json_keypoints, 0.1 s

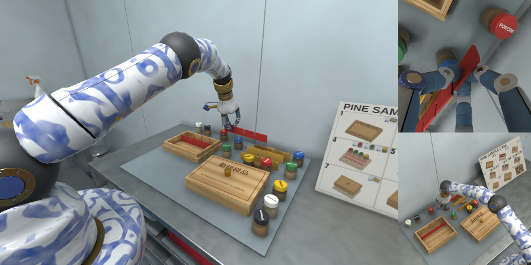R 757 78 967, 31 1 -95, 95 2 31, 0, tips 0 -12 145, 5 2 146, -6 2 145. Base. Camera 69 -336 1282, 69 61 -39, 65 -76 -5
{"arm": {"points": [719.0, 77.5, 1081.3, 747.2, 78.0, 964.2, 766.2, 78.3, 970.5], "thumb": [0.0, -12.0, 145.4], "index": [5.2, 2.4, 145.5], "middle": [-5.6, 2.1, 145.5]}, "base": [0.0, 0.0, 0.000]}

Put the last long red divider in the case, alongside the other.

{"arm": {"points": [696.4, 122.5, 1082.9, 717.9, 123.1, 964.4, 737.3, 123.4, 969.6], "thumb": [0.0, -0.5, 139.3], "index": [-10.0, -5.8, 135.0], "middle": [10.1, -5.8, 134.8]}}
